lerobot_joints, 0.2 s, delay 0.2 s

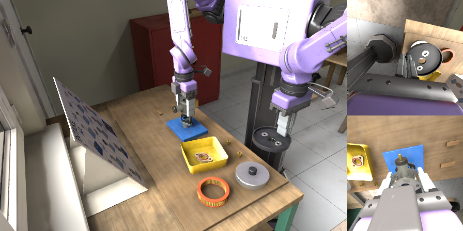R joints 135 5 29 109 -29 -44 80, 445 -93 114, 0 0 -100, -27 -96 0, 66. L joints 152 43 17 123 102 64 99, 421 267 176, 0 0 -100, 96 -27 0, 4. Torso joints 762. Base. Camera 1010 465 606, -56 -62 -55, -71 70 -6
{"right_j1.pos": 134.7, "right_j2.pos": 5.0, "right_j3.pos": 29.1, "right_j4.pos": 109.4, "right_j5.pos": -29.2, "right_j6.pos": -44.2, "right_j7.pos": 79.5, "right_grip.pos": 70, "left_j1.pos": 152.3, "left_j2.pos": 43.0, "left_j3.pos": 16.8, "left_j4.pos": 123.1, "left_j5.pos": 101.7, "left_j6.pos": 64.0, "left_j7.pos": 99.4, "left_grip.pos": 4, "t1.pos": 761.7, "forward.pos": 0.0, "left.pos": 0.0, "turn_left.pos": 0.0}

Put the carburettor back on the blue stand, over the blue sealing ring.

{"right_j1.pos": 130.4, "right_j2.pos": 3.3, "right_j3.pos": 27.9, "right_j4.pos": 108.0, "right_j5.pos": -32.9, "right_j6.pos": -40.3, "right_j7.pos": 80.4, "right_grip.pos": 59, "left_j1.pos": 152.4, "left_j2.pos": 43.0, "left_j3.pos": 16.8, "left_j4.pos": 123.1, "left_j5.pos": 101.7, "left_j6.pos": 64.0, "left_j7.pos": 99.3, "left_grip.pos": 0, "t1.pos": 761.7, "forward.pos": 0.2, "left.pos": 0.0, "turn_left.pos": 0.0}
